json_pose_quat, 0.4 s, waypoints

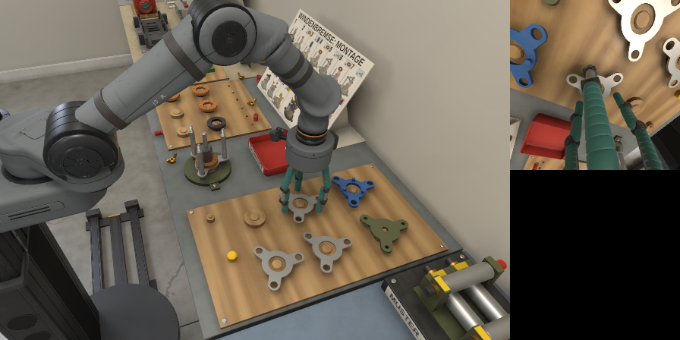R 577 -137 885, -1 0 -100, -31 -95 0, 80. Base. Camera 247 -659 1549, 27 68 -68, 93 -36 1
{"arm": {"position": [0.577, -0.137, 0.885], "rotation": [0.001, -0.988, 0.157, 0.005], "gripper": 0.080}, "base": [0.000, 0.000, 0.000]}

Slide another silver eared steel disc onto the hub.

{"arm": {"position": [0.578, -0.137, 0.880], "rotation": [0.002, -0.988, 0.157, 0.003]}}
